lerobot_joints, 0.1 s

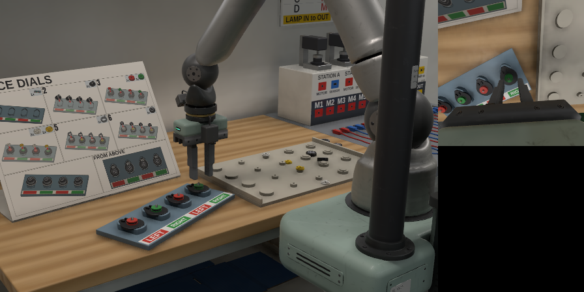R joints -7 25 17 123 -13 33 35, 428 156 62, 0 0 -100, -2 -100 0, 29. Torso joints 509. Base. Camera -608 863 507, 77 -56 -29, -59 -81 0
{"j1.pos": -7.2, "j2.pos": 25.5, "j3.pos": 17.0, "j4.pos": 123.0, "j5.pos": -13.2, "j6.pos": 33.0, "j7.pos": 34.8, "grip.pos": 26, "t1.pos": 508.6, "forward.pos": 0.0, "left.pos": 0.0, "turn_left.pos": 0.0}

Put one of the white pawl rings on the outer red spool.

{"j1.pos": -2.1, "j2.pos": 20.6, "j3.pos": 18.1, "j4.pos": 126.8, "j5.pos": -11.2, "j6.pos": 33.9, "j7.pos": 29.4, "grip.pos": 29, "t1.pos": 508.5, "forward.pos": 0.1, "left.pos": 0.0, "turn_left.pos": 0.0}
